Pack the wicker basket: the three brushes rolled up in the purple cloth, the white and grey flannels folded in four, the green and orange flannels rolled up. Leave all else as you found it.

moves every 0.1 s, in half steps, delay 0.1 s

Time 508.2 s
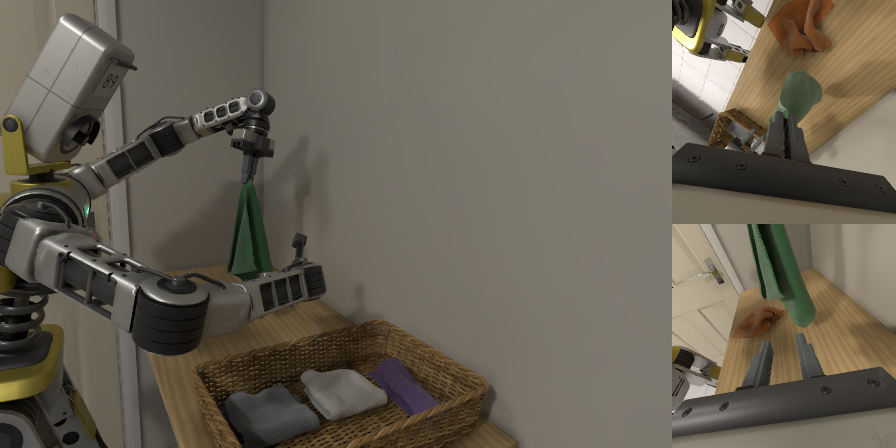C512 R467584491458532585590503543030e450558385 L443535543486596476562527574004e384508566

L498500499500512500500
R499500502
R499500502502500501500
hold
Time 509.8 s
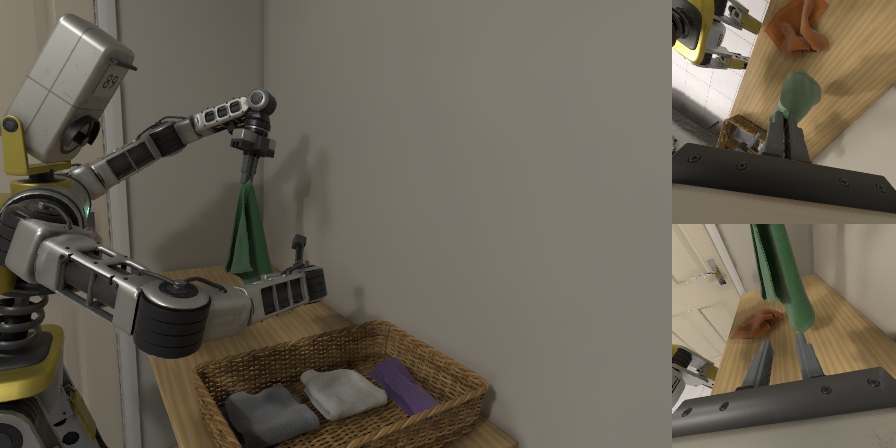C512 R467584492457530585590500545030e450559386 L443534542485596477567527569004e385508565

hold
hold
hold
hold
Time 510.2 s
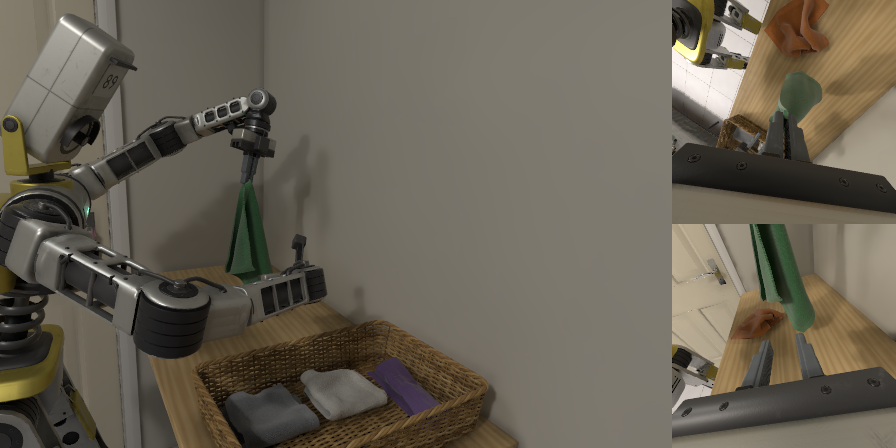C512 R467584492457530585590500545030e450559386 L443534542485596477567527569004e385508565

hold
hold
hold
hold
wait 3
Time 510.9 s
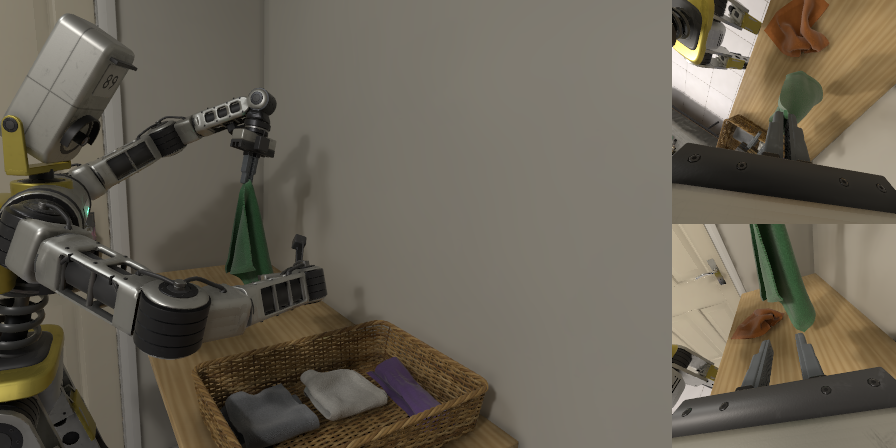C512 R467584492457530585590500545030e450559386 L443534542485596477567527569004e385508565

hold
hold
hold
hold
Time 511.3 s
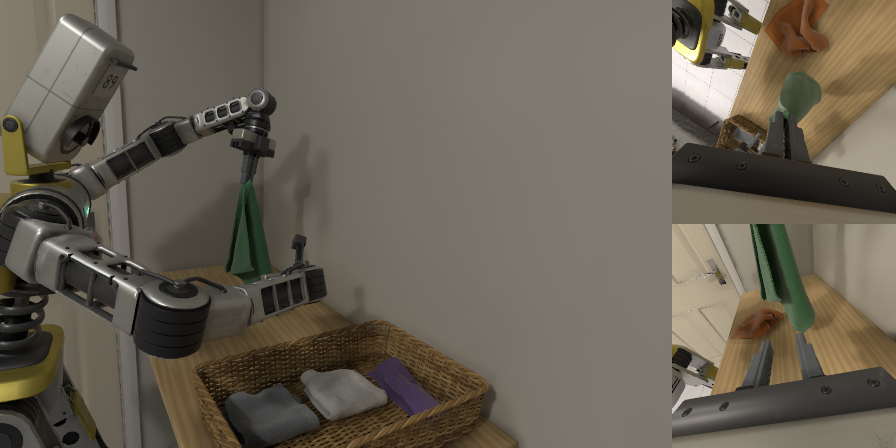C512 R467584492457530585590500545030e450559386 L443534542485596477567527569004e385508565

hold
hold
hold
hold
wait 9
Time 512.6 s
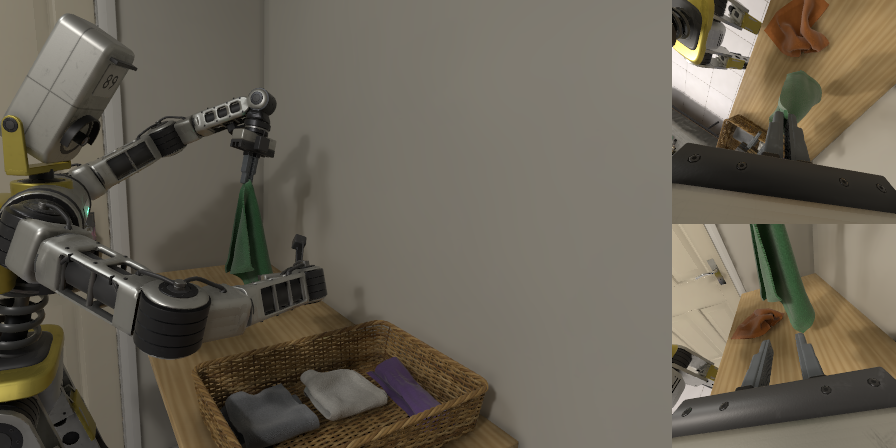C512 R467584492457530585590500545030e450559386 L443534542485596477567527569004e385508565

hold
hold
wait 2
R490498522498490499500
R481498547496480498500
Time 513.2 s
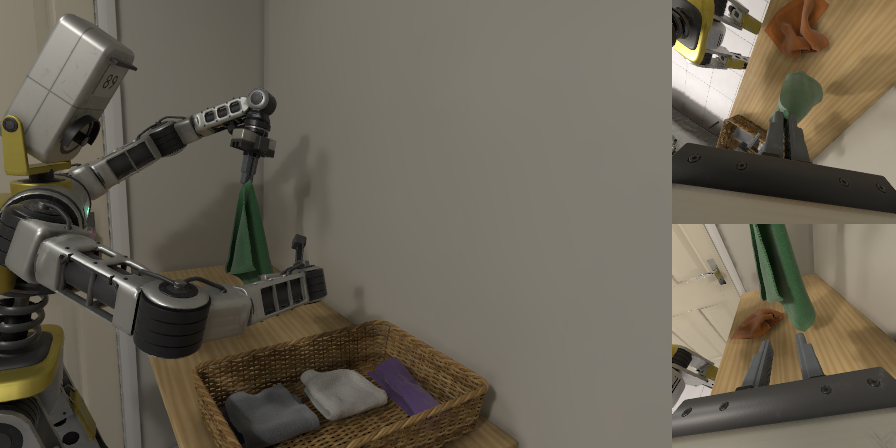C512 R467584492457530585590500545030e450559386 L443534542485596477567527569004e385508565

R480498557496476498500
R478498556499476497500 L499500502498500499500
R477498554499476497500e522492576
R477498554496476498500e518488579 L500500500
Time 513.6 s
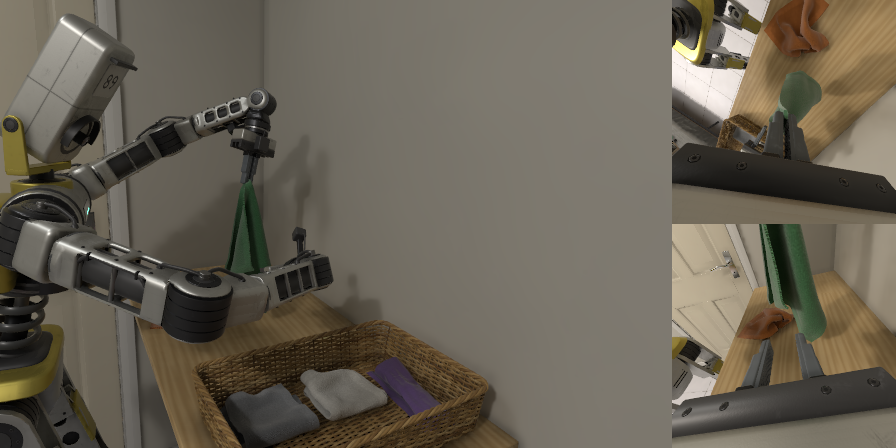C512 R463583503444532576581500559030e455560400 L443534543485596477567527569004e385508565

R479498555496476498500
R479498555497476496500
R479498555497476496500
R478498552498478499500
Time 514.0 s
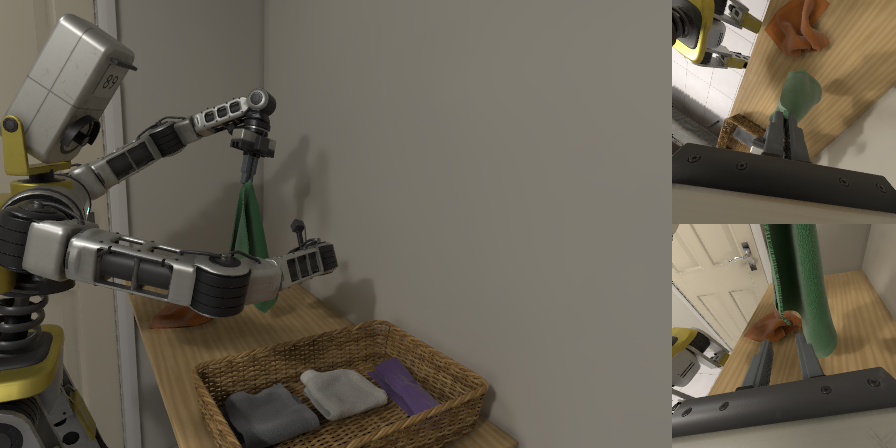C512 R458583515432535564568500573030e457558418 L443535543485596476567527569004e385508565

R487498532498488499500
hold
hold
R500500500
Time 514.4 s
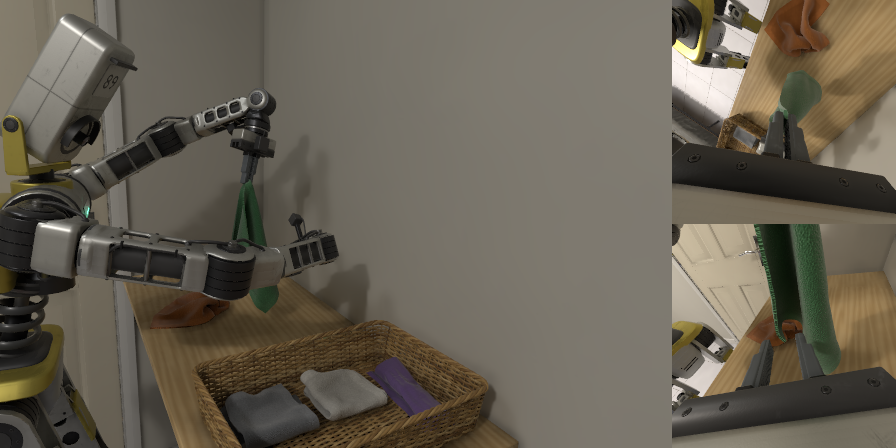C512 R455583522426537556560500580030e457557430 L443534543485596476567527569004e385508565

hold
hold
hold
hold
hold
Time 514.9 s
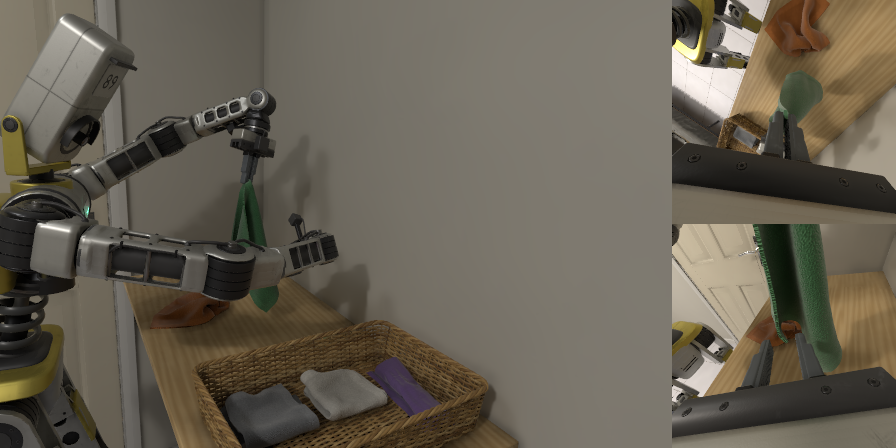C512 R455583522426536557561500579030e457557430 L443534543485596476567527569004e385508565

R486504508500500500495
R472508517
R468510521
R471510520
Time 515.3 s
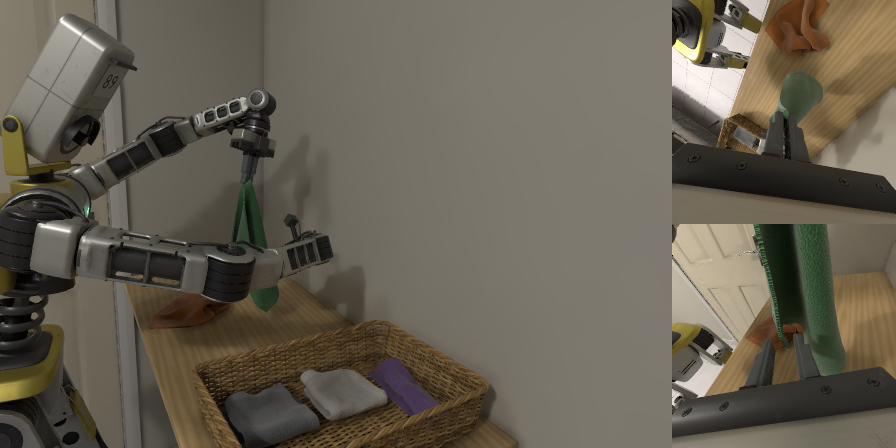C512 R451584524426536556561500579025e457558430 L443534543485596476567527569004e385508565

R483506511
R494502503
hold
R501500498500500500475
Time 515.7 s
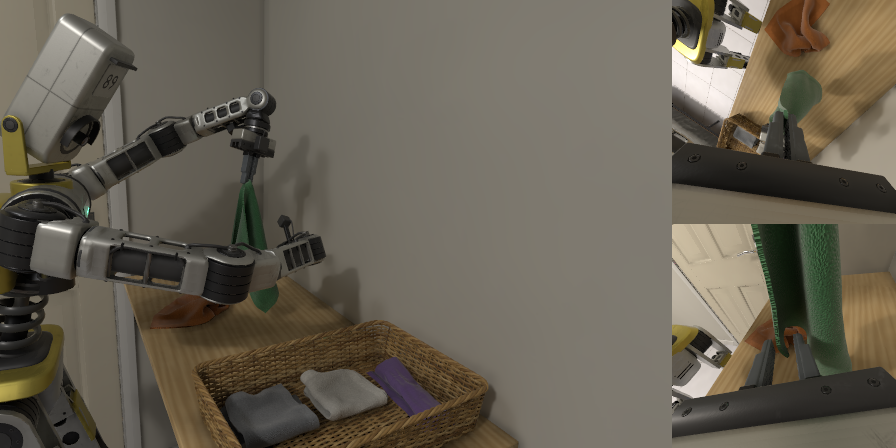C512 R448585526426536556561500579025e456559431 L443534543485596476567527569004e385508565

hold
hold
hold
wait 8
R517492486493504492500 L506500501505504496500
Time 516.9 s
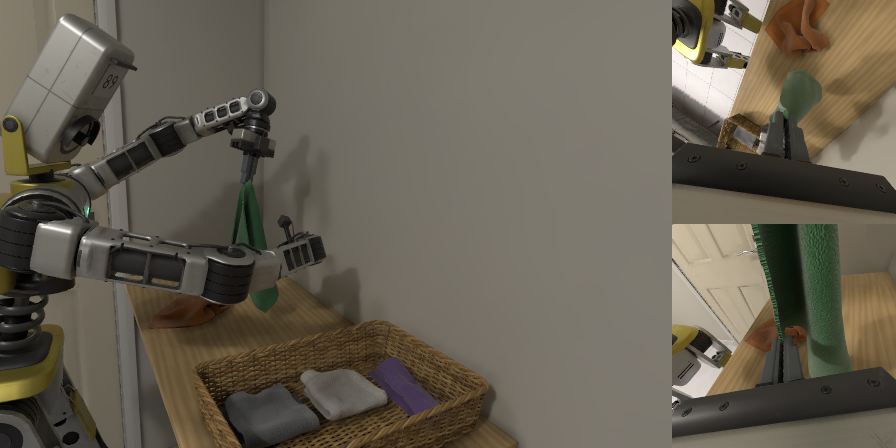C512 R448585526426537557561500579003e456559431 L443534543485596476567527569004e385508565

R533482470486508483500 L515502502507506492500e500490491
R539478462484512480500 L518502501509506491500e500486488
R538480464484512480500 L517502502509508491500e501488489
R539480467482510479500 L516506504508508490500e504490493
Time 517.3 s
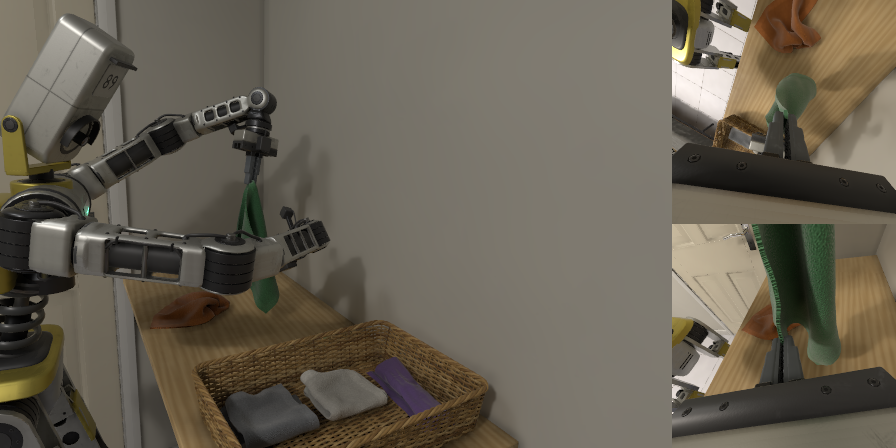C512 R455581520435550557566500575003e458553425 L446535543489598482570520568004e385506563

R538478468482510479500 L518510505508506490500
R538478468482512479500 L519510503508506490500
R538478468484512480500 L518508501508508490500
R536480472484512480500 L517512502509508491500
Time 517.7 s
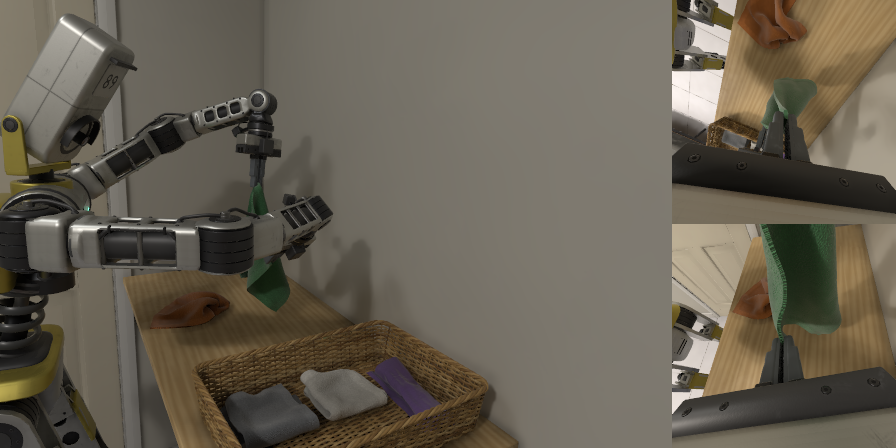C512 R463576513449567554572498569003e459543419 L450537544495599488575512565004e385506562

R535480474482512479500 L517514502509506491500
R535480474482512479500e496454491 L517516502508506490500
R535480474484510480500e493452492 L517516502508506490500
R534480475484510480500e493458496 L516518504508506490500
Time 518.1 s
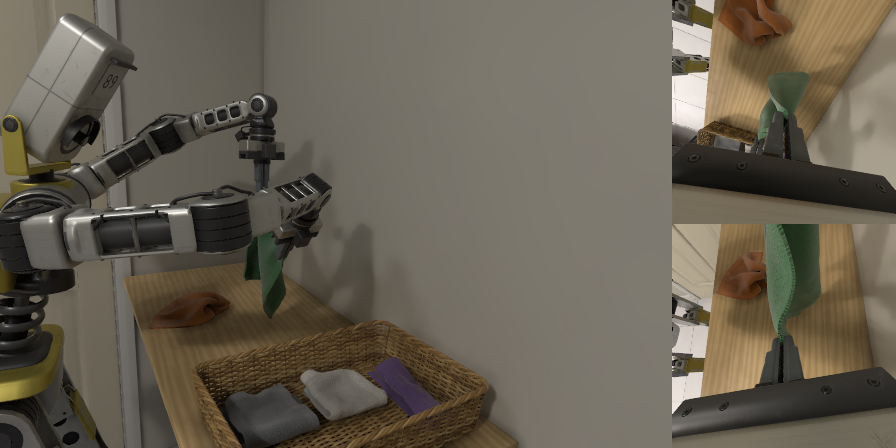C512 R471572507465580548577495563003e458534416 L453540544501600494579503562004e386506562

R533480477482512479500e494466499 L519520503509508491500
R532480479482512479500e493466501 L519522503508508493500
R532480479482512479500 L517522502508506490500
R534482480482512479500 L517524502508506490500
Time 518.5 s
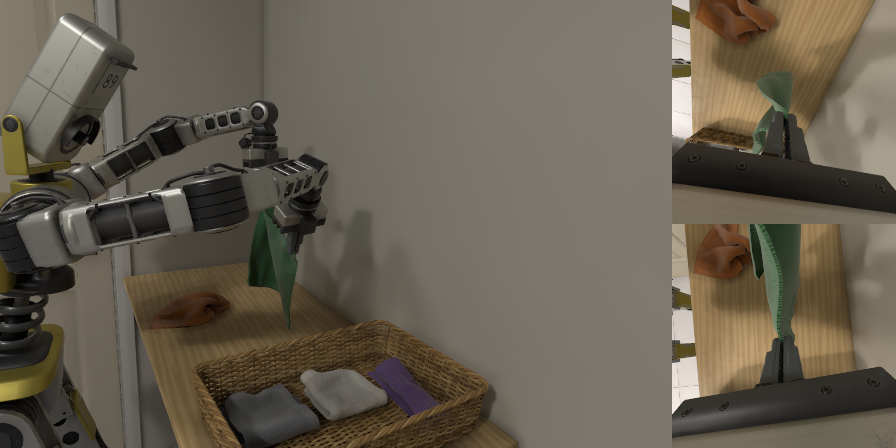C512 R478568502483590539581491558003e457525415 L457544545506600500582495558004e386507563

R530480482484512480500 L516526504508506490500
R530482482484512480500 L517528502508508490500
R532482483483510477500 L519528503508508490500
R530480487483510477500 L518530505509506491500
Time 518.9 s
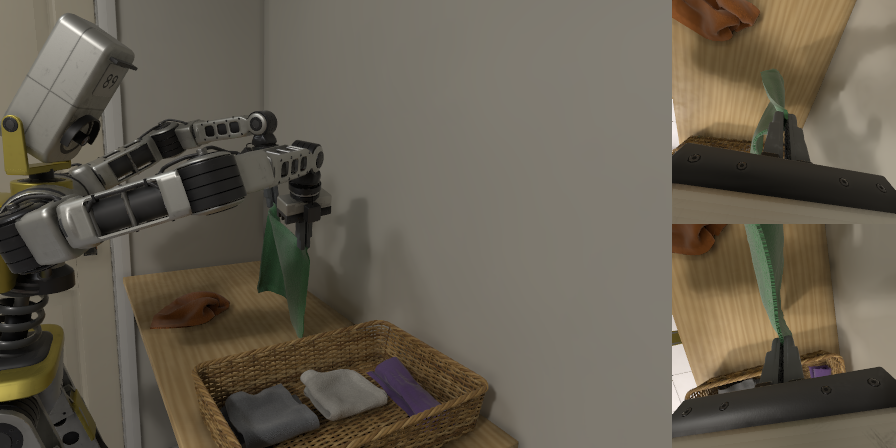C512 R485564498500596528584484552003e455519417 L461550546514599505584486553004e386509564

R528480490484512480500 L516534504509506491500
R528482490484512480500 L517534502508506490500
R525484491484510480500 L517532502507506492500
R515488494491506488500 L511520501505504496500
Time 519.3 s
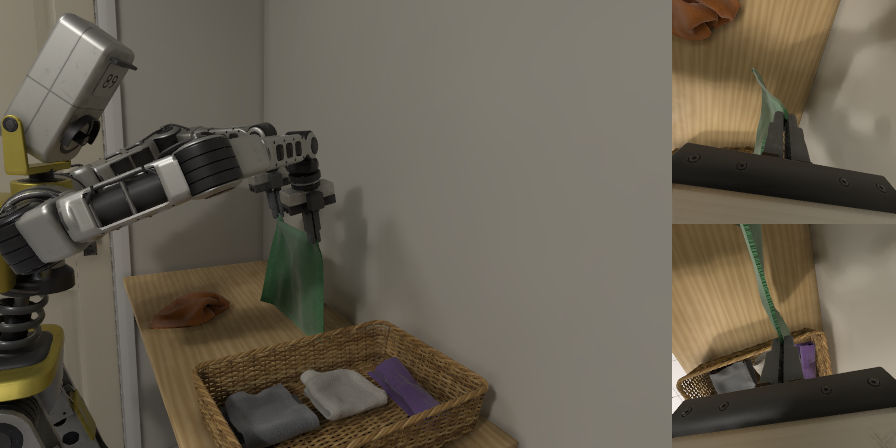C512 R491560495517597515585477548003e453513421 L465558546520597511585477548004e386512566

R505496498
hold
hold
hold
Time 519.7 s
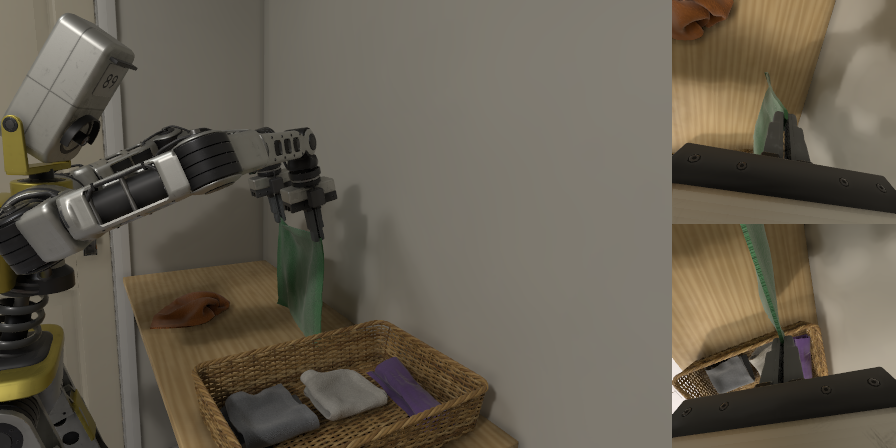C512 R493559495521597512585476547003e452511422 L466559546521597512585476547004e387513566

hold
hold
hold
hold
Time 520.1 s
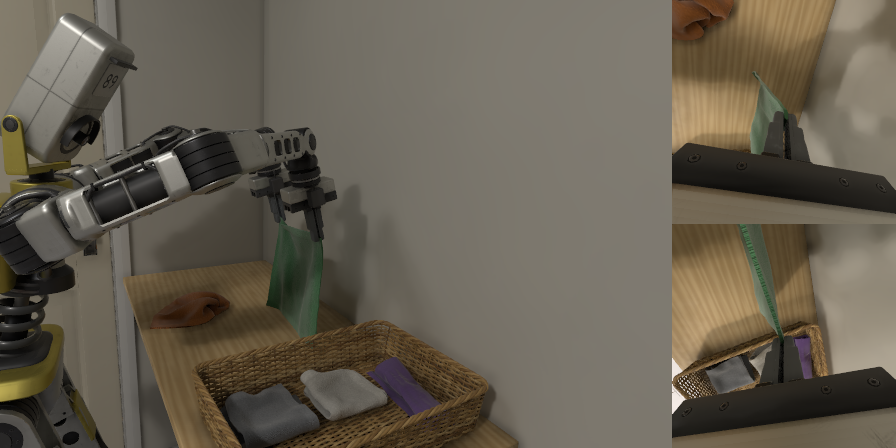C512 R493559495521597512585476547003e452511422 L466559546521597512585476547004e387513566

hold
hold
hold
hold
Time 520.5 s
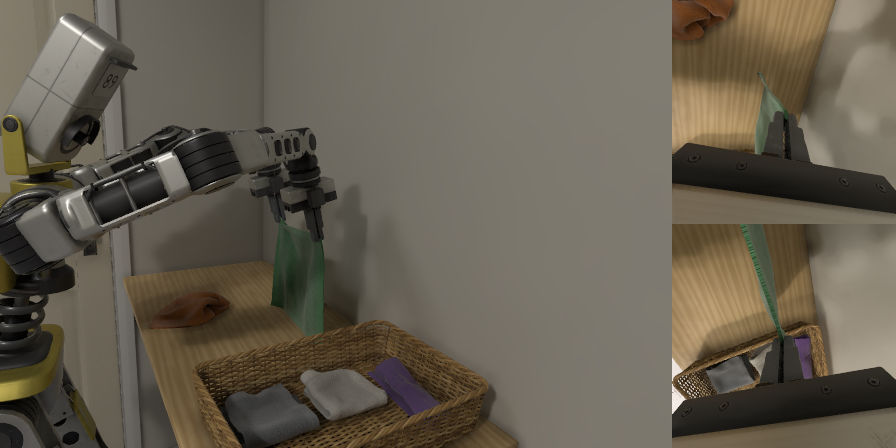C512 R493559495521597512585476547003e452511422 L466559546521597512585476547004e387513566

hold
hold
hold
hold
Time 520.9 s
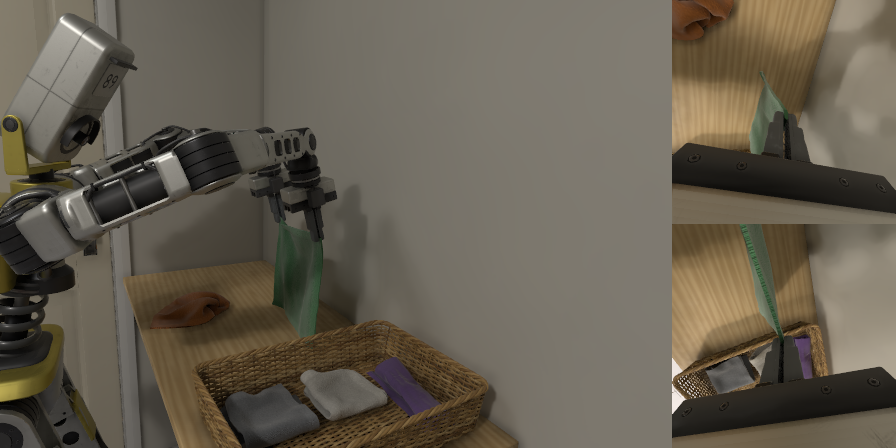C512 R493559495521597512585476547003e452511422 L466559546521597512585476547004e387513566

hold
hold
hold
hold
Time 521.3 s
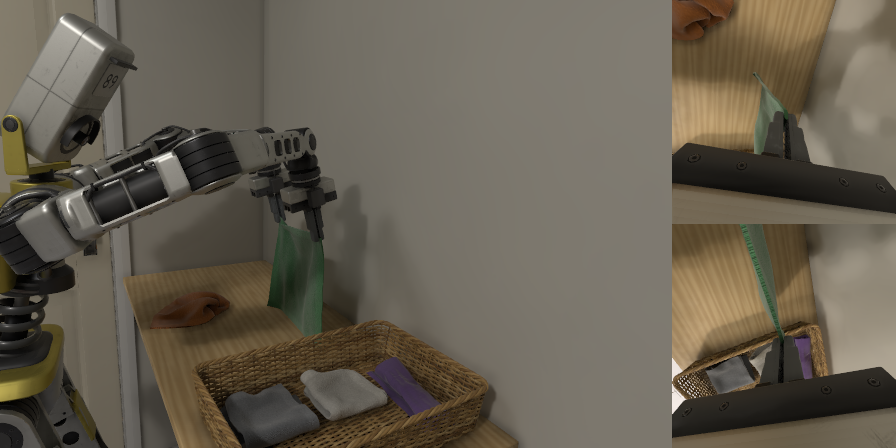C512 R493559495521597512585476547003e452511422 L466559546521597512585476547004e387513566

hold
R507520504500502496500 L505520503502500496500
R509540505502502492500 L508538507504500493500
R496546498499500497500 L497544501501502498500
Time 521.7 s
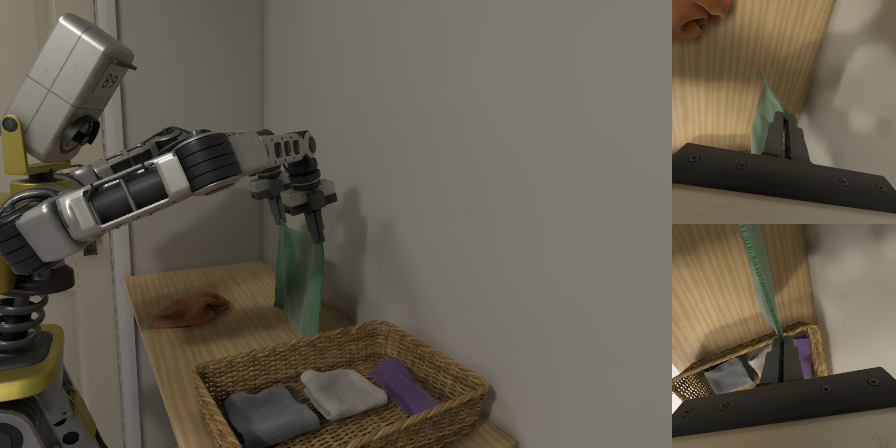C512 R493562495523597512585474546003e452512422 L466562547523597513585474546004e387513566

R481538489498500504500 L482538492498502504500
R468532483497500505500 L468532484497500505500
R464528482497500505500 L462526481497500505500
R462526481497500505500e498498478 L462526481497500505500
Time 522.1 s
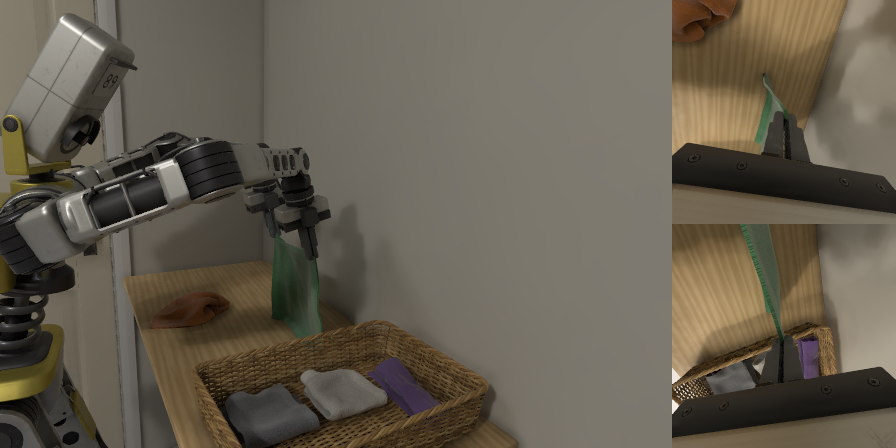C512 R489570493521597511585476547003e454515419 L462570545521597511585476546004e386517569

R462526481e498498478 L462526481
R465528481498500504500e500502479 L464528482498500504500
R468530484500500504500 L468530484498500504500
R469532485500502504500 L469534485498500504500
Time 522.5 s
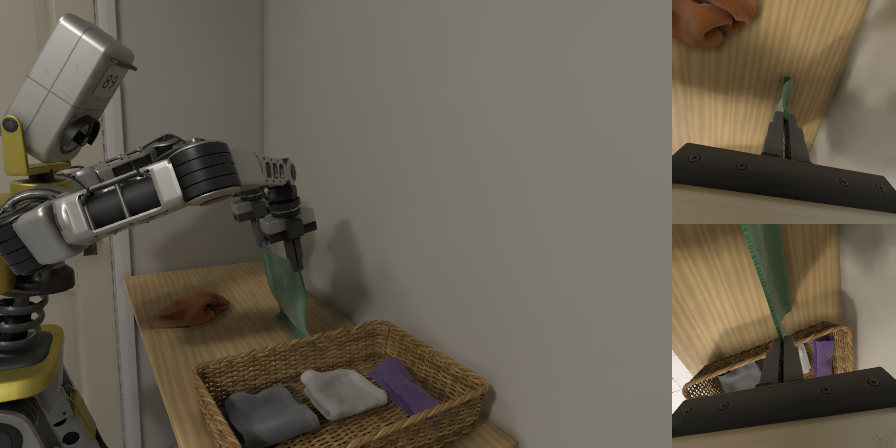C512 R481576489518598509586479547003e453515415 L454576541518598510586479547004e383518573

R468534483498502504500 L470534484498500504500e493504508
R468534483498500504500 L468532484498500504500
R468534484498500504500 L468532484498502504500
R468534484498500504500 L468534484498502504500
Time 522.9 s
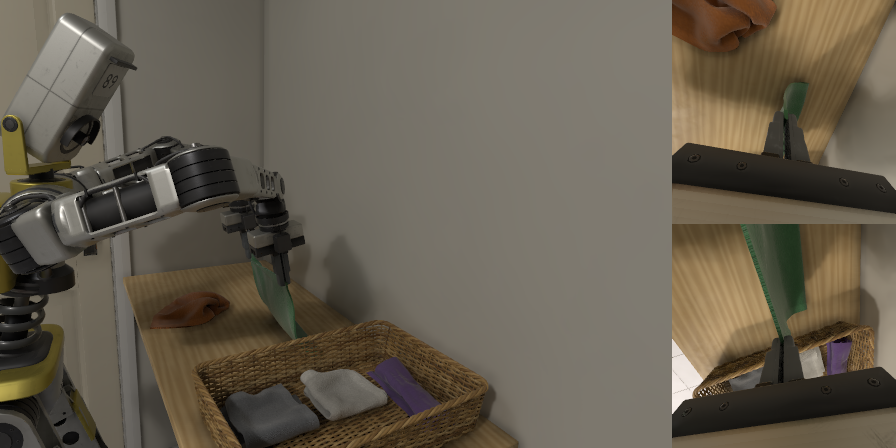C512 R474583485516598509586482547003e454516411 L447583537516598508586482547004e381519575

R469532485498500504500 L468534484498500504500
R466534483498500504500 L464536482499500506500
R461538481497500505500 L461538481499500506500
R460540478497500505500 L461540481497500505500
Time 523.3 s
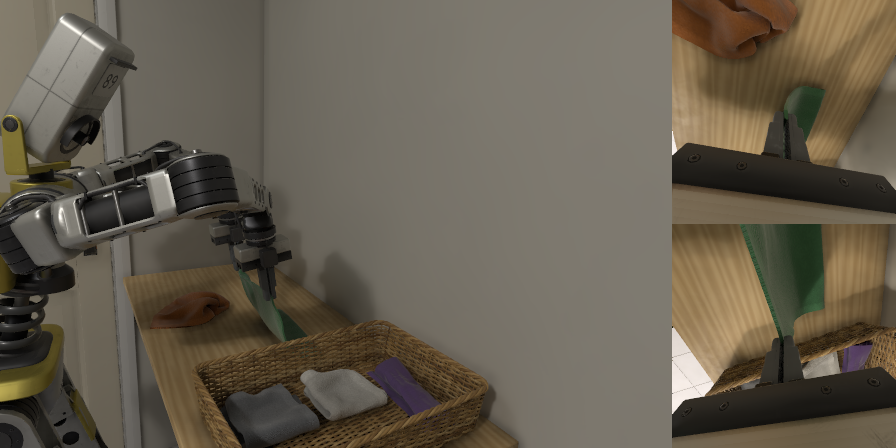C512 R466591482513599507587485547003e454519408 L439591534513599507587485547004e380522577

R459542480497500505500 L461540481e498510504
R459542480e501508494 L459540480497500505500e498508504
R461538481498500504500e501506494 L459538480497500505500
R464532482497500505500 L464534482
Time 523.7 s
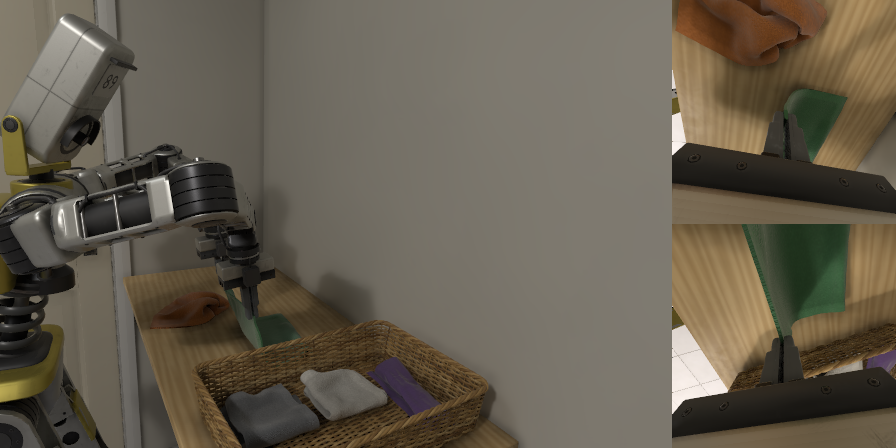C512 R458600477511599505587488548003e455521406 L431600529510599506587489548004e379525578

R468530484 L468530484498500504500
R472530485498502504500 L469528485497500505500
R472528485498502504500 L471528486
R471528486498500504500 L471528486498500504500
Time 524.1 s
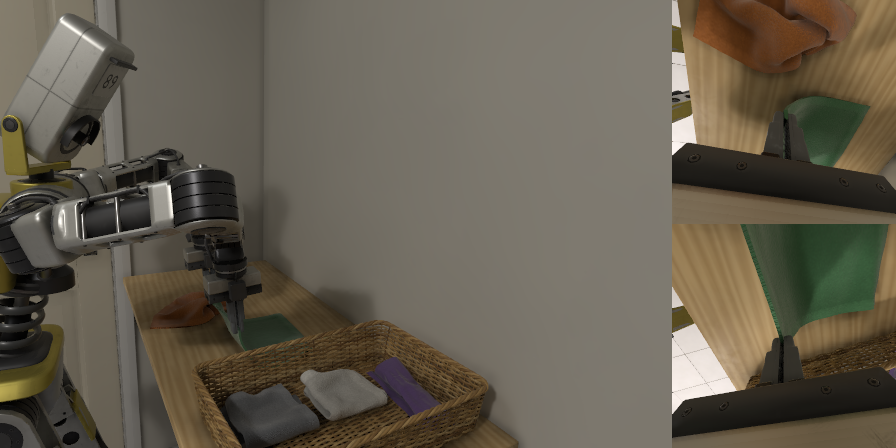C512 R451606474508600504588491547003e455524406 L423607526507600504587492548004e379528579

R471528486498500504500 L470528484
R471528486498500504500 L472528485498502504500
R474526486498500504500 L473526487498502504500
R482516490 L483516493
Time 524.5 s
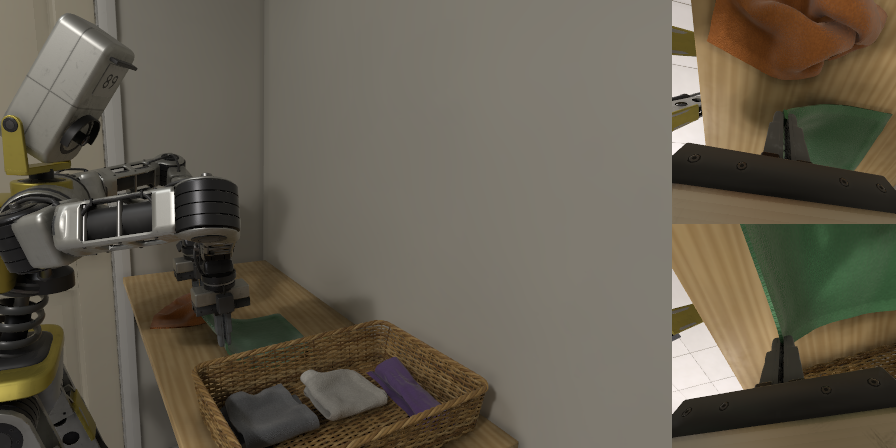C512 R444613471505600502588494548003e456527406 L417613522505600503588494547004e380531579

L495506497499500502500
hold
hold
hold
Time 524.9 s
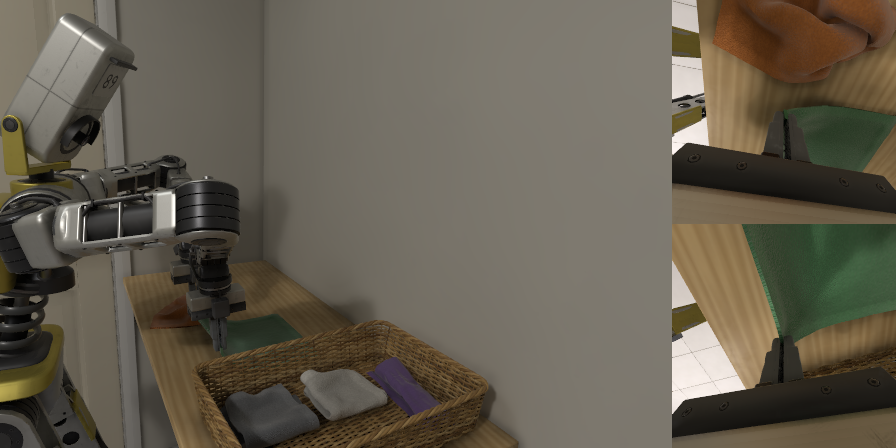C512 R443614470505600502588495548003e456528406 L416614522504600502588495548004e381532579

R504508502496500507500 L502506501496500507500
R507516504494498515500 L502512501492498514500
R507518504492498518500 L502516501491498516500
R507518504490500518500 L503516499491498516500e505510498
